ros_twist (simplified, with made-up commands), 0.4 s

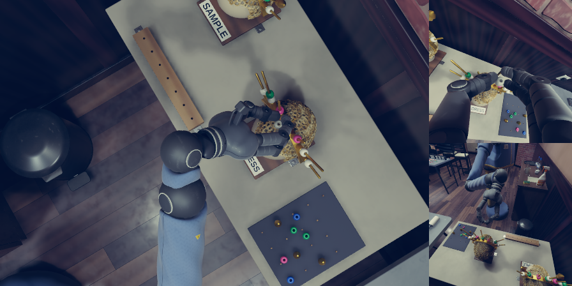R 723 -881 388, 27 -73 -62, -74 -57 36, 8, tips 0 -17 176, 15 10 175, -15 17 178. Base. Camera 574 -757 1520, 9 1 -100, -2 -100 -1

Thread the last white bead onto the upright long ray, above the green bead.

twist: {linear: {x: 0.031, y: -0.077, z: -0.008}, angular: {x: -0.01, y: -0.01, z: -0.01}}
gripper: {position: 0.000}
thumb: {thumb_x: 0.000, thumb_y: 0.000, thumb_z: 0.003}
index: {index_x: 0.000, index_y: 0.000, index_z: 0.000}
middle: {middle_x: 0.000, middle_y: 0.000, middle_z: 0.000}
cmd_vel: {linear: {x: 0.000, y: 0.000}, angular: {z: 0.000}}
